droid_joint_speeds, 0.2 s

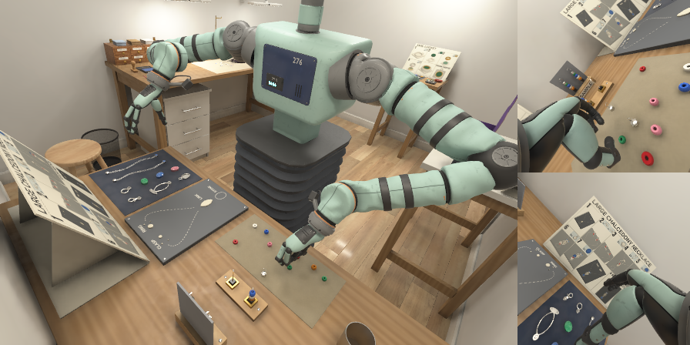R joints 43 66 -37 136 80 -107 102, 413 -216 219, 0 0 -100, 100 0 0, 81, tips 13 -10 103, 18 89 104, 3 90 105. L joints 20 81 -60 130 26 -51 85, 337 289 38, 1 0 -100, -97 24 -1, 14, tips 14 -21 90, 14 -58 91, 5 -37 62. Torso joints 302. Base. Camera 727 472 582, -63 -52 -57, -69 72 10

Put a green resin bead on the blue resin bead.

[0.00, 0.00, 0.00, 0.00, 0.00, 0.00, 0.00, 0.00, 0.000, 0.000, 0.000, 0.000, 0.000, 0.000, 0.000, 0.000, 0.000, -0.07, -0.02, -0.01, -0.02, -0.11, 0.06, -0.01, 0.82, 0.000, 0.000, 0.000, 0.000, 0.000, 0.000, 0.000, 0.000, 0.000, 0.000, 0.000, 0.000, 0.00]
